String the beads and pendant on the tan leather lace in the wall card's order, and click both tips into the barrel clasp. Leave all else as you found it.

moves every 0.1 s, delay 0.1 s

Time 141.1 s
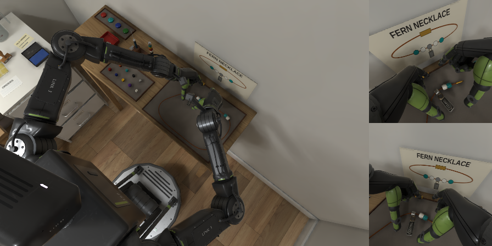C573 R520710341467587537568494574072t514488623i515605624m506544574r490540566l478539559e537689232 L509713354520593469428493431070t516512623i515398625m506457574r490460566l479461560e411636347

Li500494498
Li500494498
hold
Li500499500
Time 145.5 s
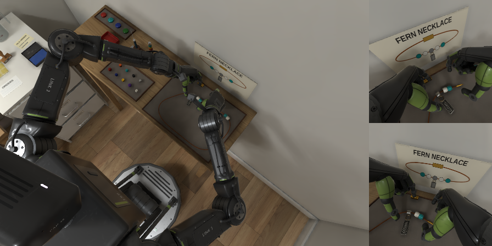C573 R523712339470589534568495573033t516513612i516578610m506544574r490540566l478539559e538688231 L509709355523592468428493431045t516496626i515416626m506457574r490460566l479461560e410635347

R506501495497501498500t500510497i501491499 L501498505497498496500t499493499i499511500
R507502494497501498500t501511499i501489500 L501499504497498495500t500491500i500512500
R508502494497501498500t501508500i501495500 L501499504497498495500t500489500
R507502494496501497500i501495500 L501499504497498496500t500489500i500507500
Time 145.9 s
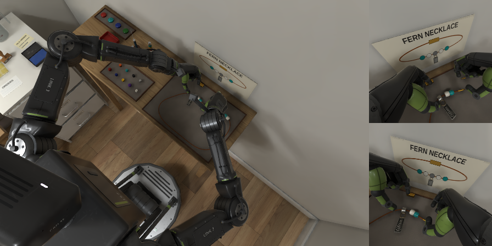C573 R526713337473591530569496572013t517527606i517565608m506544574r490540566l478539559e540686231 L510708357530589464430495429030t515489625i515430626m506457574r490460566l479461560e408637348

R507502495496501497500i500499500 L501499504497498496500t500490500
R507502495497501498500t499496499i500496499m500500499r500500499 L501499504497498496500t500489500
R507502494497501498500t500499500i500499500m500500501r500500501 L501500504497498495500t500498499i500504499
R506502495497500498500i500499500m500500501r499500500 L502499504497498495500t500494499i501508498m500500498r500500498l500500498
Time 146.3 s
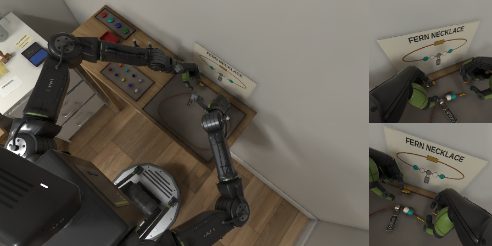C573 R529714335477594526570498571010t517528606i518562607m506544574r490540566l478539559e540685231 L511708359536585461431496427015t515475625i515435626m506457574r490460566l479461560e406640349

R505501496497500498500t500504499i500497499m500500499r500500498l501500499 L502499504497498496500t500498500i500502500m500500501r500500501l500500499
R505501496t500501500i500499500m499500500r500500499l501500500 L502499504498498496500t500494499i500503499m500499500r500500499
R505501496498501499500t500503499i500497499m500500499 L501500504498498496500t500498500i500496500m500500501r500500501l500500501
R504501496498501499500t500501501i500502501m500500501r500500501l500500501 L501500503497498496500i500496500
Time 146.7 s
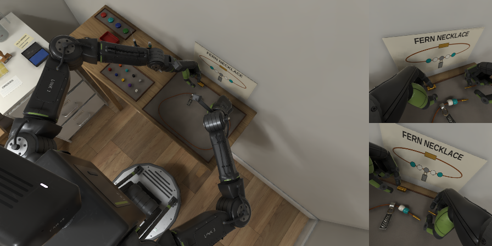C573 R532716333479595523570499571007t517530606i518561607m506543574r490540565l479539559e541684230 L512708362543581459433497426008t515471624i516440625m506456574r490460565l479461559e405644349

R503500497498500498500 L501499503497498495500
R504501497 L501499504497498495500i499498501
R504501497499501499500 L501499504497498496500
R503500496499501499500 L502499504497498496500
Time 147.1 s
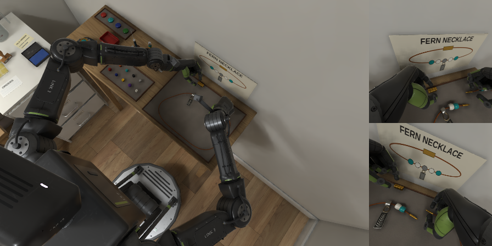C573 R534716332481596520570499571007t517531607i518562608m506543574r490540566l479539560e541684230 L513708364549576457435498424010t515471624i515435625m506457574r490460566l478461559e403648349

R502500497499500499500 L502499504497498496500
R501500498499500499500 L501500503497498496500
L501499503498499496500
L500499501499499497500
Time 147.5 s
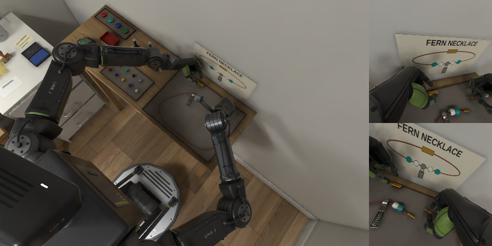C573 R535717332482597519571499571007t517531607i518562608m506543574r490540566l479539560e541683230 L515708366555570455437499422010t515471624i515435626m506457574r490460566l478461559e402654349

hold
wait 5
L500498498
hold
hold
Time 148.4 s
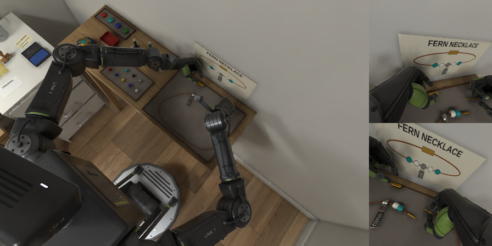C573 R535717332482597519571499571007t517531607i518562608m506543574r490540566l479539560e541683230 L515708366556570455438499422010t515471624i515435626m506457574r490460566l478461559e402654349

hold
R504503500 L503504497
R509508502500501501500 L506510495501501500500e511507498
R508512502 L506514495
R505511502500501500500 L504513496
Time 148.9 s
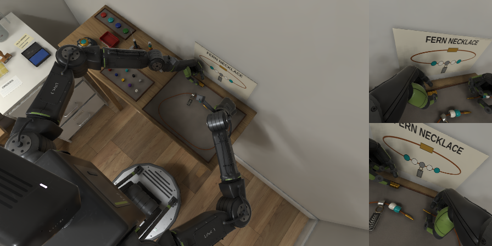C573 R537719332482597519571500570007t517531607i518562608m506543574r490540566l479539560e541684230 L516711365555570455437500422010t515471624i515435626m506457574r490460566l478461559e404655349

R502509500 L502511496
R500505499 L499508498
R499502499 L497504498
L496501495
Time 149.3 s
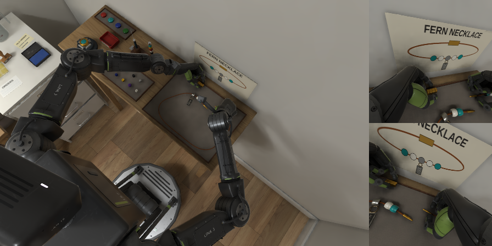C573 R538723333482597519572500570006t518532606i518562608m506543574r490540566l479539560e540685230 L517716365556570455437500422010t515471624i515435626m506457574r490460566l478461559e405659348

L495499493
L494500492
L496502493i501504499
L498503496i501508498
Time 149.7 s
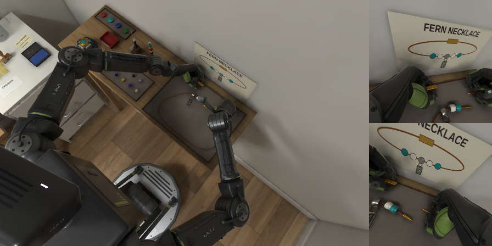C573 R538723333482597519572500570006t518532606i518562608m506543574r490540566l479539560e540685230 L516716363556570455437501422014t515471624i515428627m506457574r490460566l478461559e404656349

Li501510498
Li501511498
Li501511497
Li501513497
Ri499500500 Li501514497
Rt500500501 Li501514497
Ri500499500 L498500495i501515496
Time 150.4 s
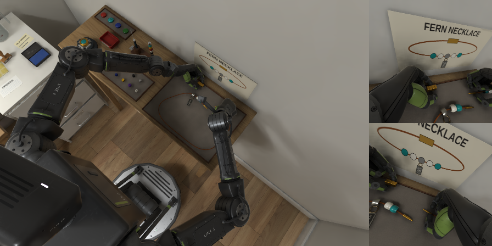C573 R538723333482597519572500570006t517532606i518562608m506543574r490540566l479539560e540685230 L516717363556570456437501422013t515471624i515430626m506457574r490460566l478461559e404657348

Li501516496
Li501517496
Li502518495
Rt500501500 Li502519495
L497501496i503520495
L499500498
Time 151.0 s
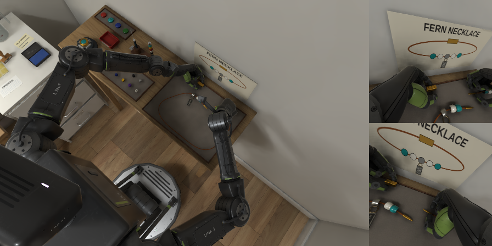C573 R538723333482597519572500570006t518532606i518562608m506543574r490540566l479539560e540685230 L516717363556570456437501422013t515471624i514430626m506457574r490460566l478461559e404656348

Ri500501500 L500499499i503521494
L500498499i503520494
L499497497i503519494
Rt500500501 L497497495
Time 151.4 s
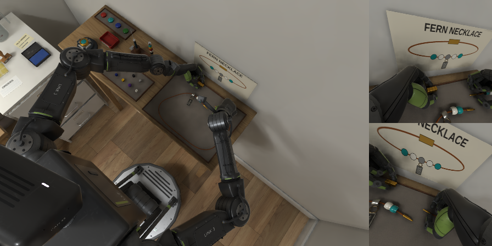C573 R538723333482597519572500570006t518532606i518562608m506543574r490540566l479539560e540685230 L517717364556570455437500422010t515471624i515435626m506457574r490460566l478461559e405658348

L495497492
L493498490
L493498489i503520493
L494499491
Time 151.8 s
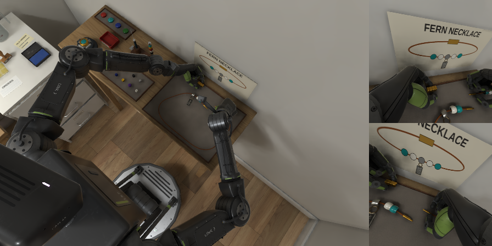C573 R538723333482597519572500570006t518532606i518562608m506543574r490540566l479539560e540685230 L516716363556570456437501422013t515471624i514430627m506457574r490460566l478461559e404655349

Li504525492
L496502494i504527491
L497503494i505528490
L497504494i505529490
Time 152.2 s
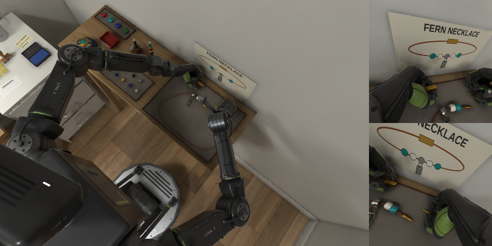C573 R538723333482597519572500570006t518532606i518562608m506543574r490540566l479539560e540685230 L516716363557570456437501422013t515471624i514429626m506457574r490460566l478461559e404655349

Li505529490
Rt500499501 Li504529489
Li503530489
Rt500499501 L498501492i499518494
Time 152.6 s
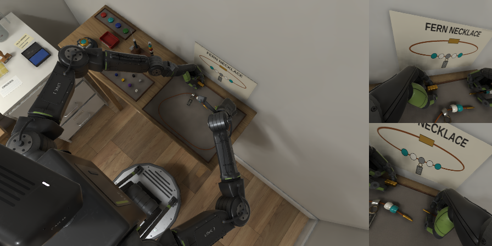C573 R538723333482597519572500570006t517532606i518562608m506543574r490540566l479539560e540685230 L515717364557570456438501422012t516471624i518431626m506457574r490460566l479461559e404656349

L500499495t500495499i499512497m500500499r500500499l500500499
Rt499499501 L501499500t500491498i502513497m500500497r500500497l501500497
L502497500t500491498i502513497m500500497
L501494499m500500497r500500497l501499497
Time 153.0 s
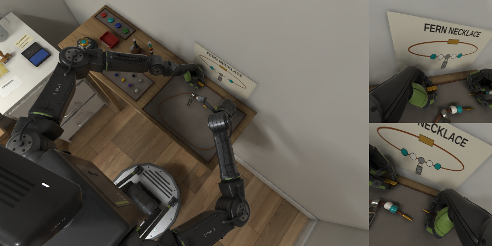C573 R538723333482597519572500570005t518533606i518562608m506543574r490540566l479539560e540685230 L516716364556570455437501422007t516467623i515433626m506457573r490460565l479461558e405658348

Rt499498501 L499494497t499508502i500501500m500500502r500500502l500500502
L497497496t499509502m500500502r500500502l500501502
L497499495t500508502m500500502r500500502l500501502
Rt500497501 L496499494t501503500m500500502r500500502l500500502
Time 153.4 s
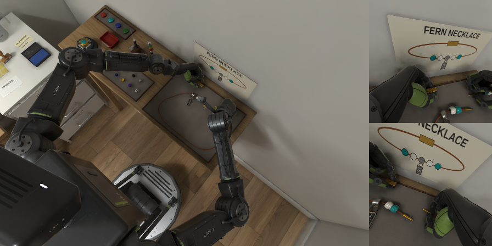C573 R538723333482597519572500570005t517533606i518562608m506543574r490540566l479539560e540685230 L516715364555570455437500422007t515469624i515437625m506457572r490460565l479461558e404657348

L495500493e500493501
L495501493l500500501e501495501
L497501495e501498500
Le502503500
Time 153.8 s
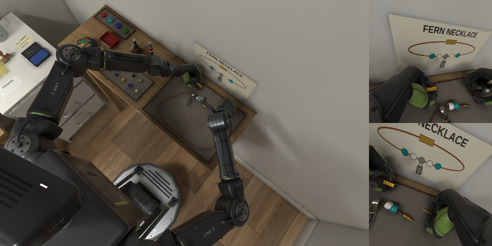C573 R538723333482597519572500570006t518532606i518562608m506543574r490540566l479539560e540685230 L515715362556570455437500422011t516472624i515434626m507457574r490460566l479461560e404654349

hold
hold
hold
Ri500499500 Li500502499
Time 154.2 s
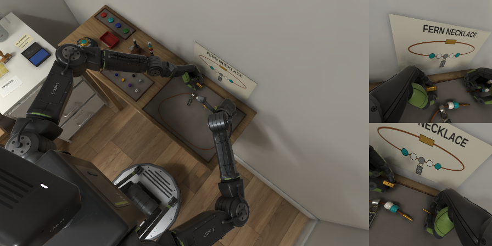C573 R538723333482597519572500570007t518531606i518563608m506543574r490540566l479539560e540685231 L515715362556570455437500422011t516472624i515434626m507457574r490460566l478461560e404654349

L499501497
L499498497i500502500
L499496498t499500500i499502500
L500496499
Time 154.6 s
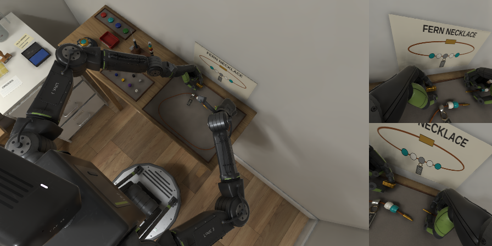C573 R538723333482597519572500570007t518531606i518562608m506543574r490540566l479539560e540685231 L514715362556570455437500422011t516472624i515435625m507457574r490460566l478461560e404653349

Rt499499501i499500500 L501498499
L501500500i500499500
Rt500500501 L501501500
L501503499
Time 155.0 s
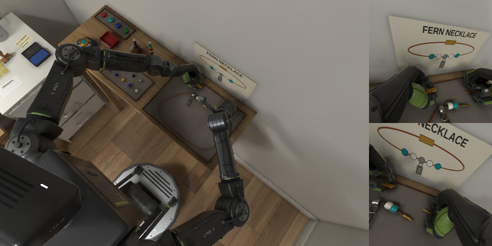C573 R538723333482597519572500570006t517531606i518562608m506543574r490540566l479539560e540685231 L515715362555570455437500422010t515472624i515436625m507457574r490460566l478461560e404654349

L500504498
L500504498
L500503499
hold
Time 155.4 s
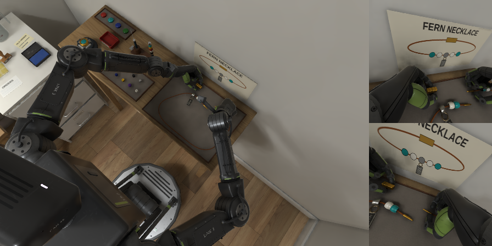C573 R538723333482597519572500570006t517532606i518562608m506543574r490540566l479539560e540685230 L515717362555570455437500422010t515472624i515436625m507457574r490460566l478461560e404656349

hold
Rt500504500i501495500
hold
Rt500504500i501495500 Lt499499501
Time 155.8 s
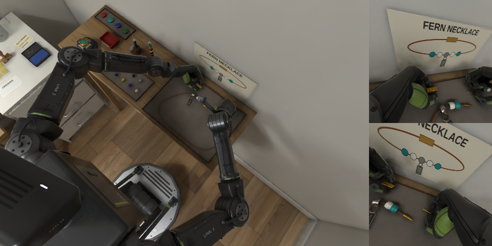C573 R538723333482597519572500570005t518532606i518561608m506543574r490540566l479539560e540685230 L515717362556570455437500422011t515472624i515436625m507457574r490460566l478461560e404656349

Ri500495500
Rt500502500i500495500
Rt500502500i501495500
Rt500499499i500498499 L500501498
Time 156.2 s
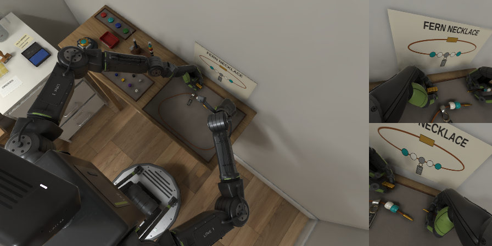C573 R538723333482597519572500570000t518537606i519554608m506543574r490540566l479539560e540685231 L515717362556570455437500422010t516471625i515436625m507457574r490460566l478461560e404656349

Rt500502499i500497498m500500498r500500498l500500498
Rm500500497r500500497
Rt500503499i500497499m500500497r500500497l501500497 Lt498499499
Rt500504498i501496498m500500497r500500497
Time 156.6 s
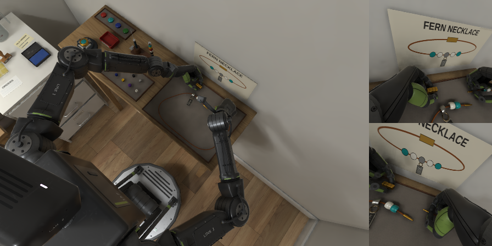C573 R538723333482597519572500570000t518537606i519552607m506543572r490540564l478539558e540685231 L515717362556570455437500422010t516471625i515436625m507457574r490460566l478461560e404657349

Rt500505498i501495498m500500497r500500497l501501498 Lt497500499
Ri501495497m500500497r500500497l501501498
hold
Rt501506497i501494497m500500497r500501497l500500498 Li499499501
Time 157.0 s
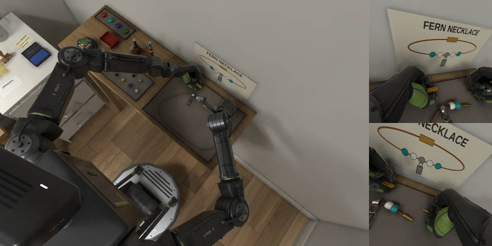C573 R538723333482597519572500570000t518537606i519552607m506544568r490540560l479540555e540685230 L515717362556570455437500422010t516471624i515436625m507457574r490460566l478461560e404656349

hold
Rm500500497r500501498l500500498
Lt497500500
Rm500501498r500501498l500501499 Li499498500
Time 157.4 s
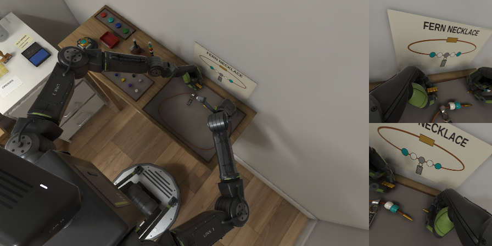C573 R538723333482597519572500570000t518537606i519552608m507544565r490541558l479540552e540685230 L515717362556570455437500422009t515471624i515436626m507457574r490460566l478461560e404656349

Li499497500
hold
Rm500501499r499501499l500501499
hold
hold
Lt498500501
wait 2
Li500500499
Li500501500
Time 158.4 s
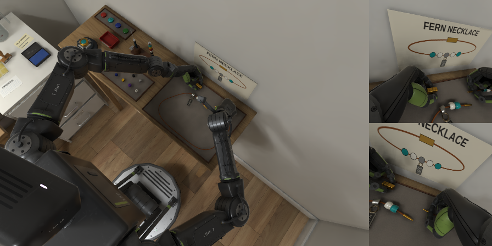C573 R538723333482597519572500570000t518537606i519552608m507546563r490542556l478542551e540685230 L515717362556570455437500422010t515470625i515435625m507457574r490460566l478461560e404656349

Lt497501500
Lt498501499
hold
hold
Lt498501500
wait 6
Li500500499
hold
hold
hold
Li500500501
hold
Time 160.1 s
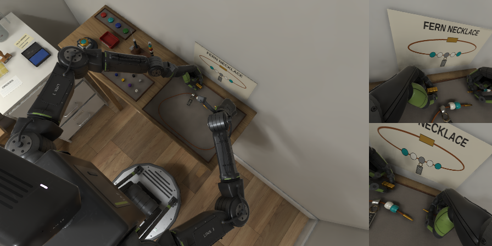C573 R538723333482597519572500570000t518537606i519551608m507546563r490542556l478542551e540685230 L515717362556570455437500422010t515471624i515436626m507457574r490460566l478461560e404656349

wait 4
Lt497502501
Li499499500
L500499497
R500497499 L502487495
R500495498500501500500 L506475490500502500500e505480501
R500494498t500505498i501496498r500501500 L517475476500505500500t501500500i500501500e513481498
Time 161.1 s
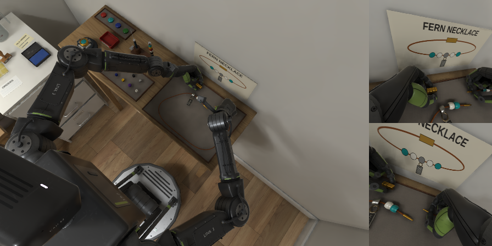C573 R538723333482597518572500570000t518537606i519551608m507545563r490542556l478542551e540685230 L515716362555570455437500422011t513472625i515435626m507457574r490460566l478461560e404655349

Rt500503498i501497498 L526487462500507500500
Rt499503499i500498499m500499502r500500502l501500501 L530500458500507500500t502499499
Rt500503499m500499503l501499502 L526511463500507500500
Rr500499502 L515517477
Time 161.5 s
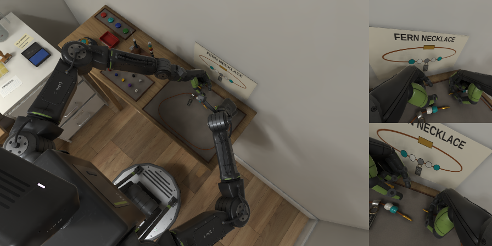C573 R538722333482597519572500569000t517537606i519552608m507545564r490543557l478542552e540684230 L527710347550570449429499429010t514472625i515435626m507457574r490460566l478461560e416651346

Rm500500502r500499502l500499502 L505520490
L500513497
hold
Li500499500
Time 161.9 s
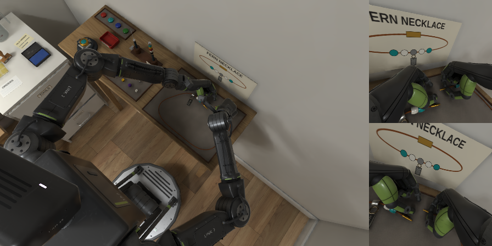C573 R538722333482597519572500569000t517537606i519552608m507544566r490542559l478540554e540684230 L530717343549570448428500431010t515472624i515436626m507457574r490460566l478461560e418655345

hold
hold
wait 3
Lt499499501i499498500
L497492500t499501501i499496500
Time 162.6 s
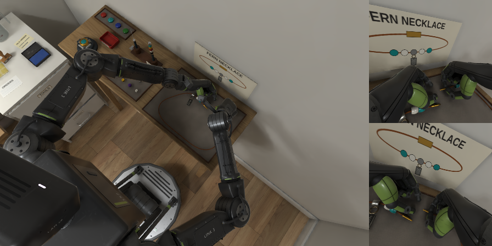C573 R538722333482597519572500569000t517537606i519552608m507544566r490542559l478540554e540684230 L530717343549570448428500431010t515472624i515436625m507457574r490460566l479461560e418655345

L495480502e496485503
L488475510501499500500t500502500i500498500e489483506
Re502500501 L475481521501497500500i500501500
L466491528500495500500i500501500
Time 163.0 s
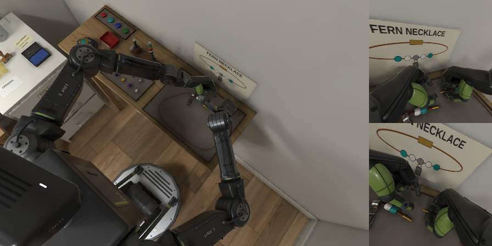C573 R538722333482597519572500569000t517537606i519552608m507544566r490542559l478540554e540685230 L528711346550570449428500430013t515472625i515432625m507457574r490460566l479461560e416650346

L466494531500495500500
L470501526500496501500
L478500520500496500500
L487499511
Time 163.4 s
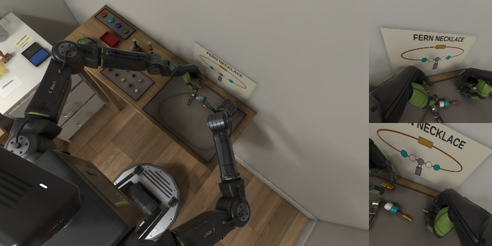C573 R538722333482597519572500569000t517537606i519552608m507544566r490542559l478540554e541684230 L514709358553570452433500425013t515473625i515433625m507457574r490460566l479461560e402650349

L494498503
hold
R500499499 L500499498
hold
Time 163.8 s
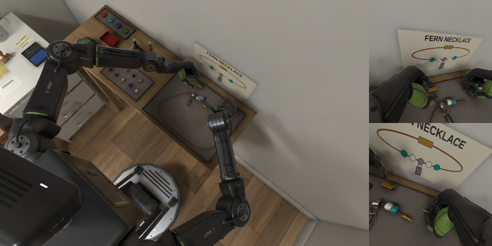C573 R538722333482597519572500569000t517537606i519552608m507544566r490542559l478540554e541684230 L511709362554570453435500424013t515473625i515433625m507457574r490460566l479461560e398651350

hold
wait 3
L506504500
L511509501500499500500
L510514500
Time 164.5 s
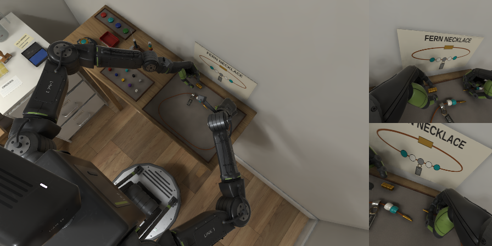C573 R538722333482597519572500569000t517537606i519552608m507544566r490542559l478540554e541684230 L511710362554570454435500424013t515473625i515433625m507457574r490460566l479461560e399652349

L507513500
L503511499
L500507499
hold
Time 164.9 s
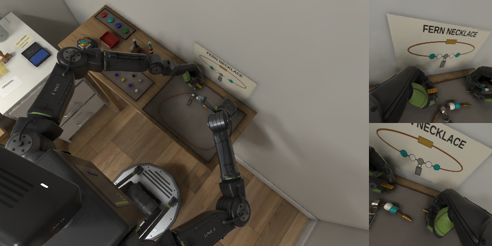C573 R538722333482597519572500569000t517537606i519552608m507544566r490542559l478540554e541684230 L515716363554570454435499424013t515473625i515433625m507457574r490460566l479461560e403658348

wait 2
Lt500500499
Lt500493499i500505500
Lt500494500
Li501506500
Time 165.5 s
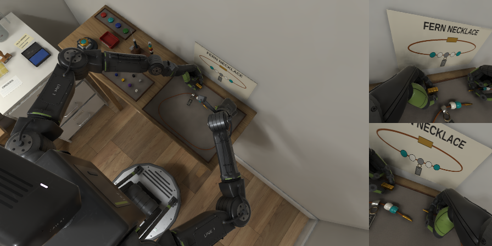C573 R538722333482597519572500569000t517537606i519552608m507544566r490542559l478540554e541684230 L515717363554570454435500424011t515472624i515434626m507457574r490460566l479461560e403658348

Lt500496500i501506500
Lt500495500i501506500
Lt500495500i501506500
Lt500496498i500505498r500500499
